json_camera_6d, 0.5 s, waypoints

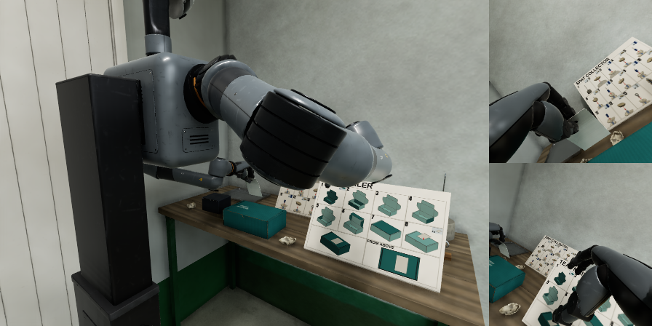R 262 31 758, -10 75 65, 42 -56 71, 76, tips 17 0 124, 28 93 125, 6 93 125, -13 40 66. L 26 76 1174, 36 69 63, -46 72 -52, 0, tips 17 -39 123, 24 -52 125, 6 -53 124, -13 -42 58. Base. Camera 501, -1 -98 -18
{"right": {"position": [0.262, 0.031, 0.758], "rotation": [-0.904, -0.340, 0.261, 0.417, -0.562, 0.714], "gripper": 0.076, "thumb": [0.017, 0.000, 0.124], "index": [0.028, 0.093, 0.125], "middle": [0.006, 0.093, 0.125], "ring": [-0.013, 0.040, 0.066]}, "left": {"position": [0.026, 0.076, 1.174], "rotation": [0.813, 0.104, -0.574, -0.462, 0.715, -0.525], "gripper": 0.000, "thumb": [0.017, -0.039, 0.123], "index": [0.024, -0.052, 0.125], "middle": [0.006, -0.053, 0.124], "ring": [-0.013, -0.042, 0.058]}, "base": [0.000, 0.000, 0.000]}

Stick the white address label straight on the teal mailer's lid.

{"right": {"position": [0.262, 0.031, 0.758], "rotation": [-0.904, -0.340, 0.260, 0.417, -0.562, 0.714], "gripper": 0.076, "thumb": [0.017, 0.001, 0.123], "index": [0.028, 0.093, 0.125], "middle": [0.006, 0.093, 0.125], "ring": [-0.013, 0.040, 0.066]}, "left": {"position": [0.058, 0.084, 1.143], "rotation": [0.804, 0.103, -0.585, -0.468, 0.718, -0.516], "gripper": 0.000, "thumb": [0.018, -0.046, 0.121], "index": [0.024, -0.049, 0.123], "middle": [0.006, -0.051, 0.123], "ring": [-0.013, -0.042, 0.058]}, "base": [0.000, 0.000, 0.000]}
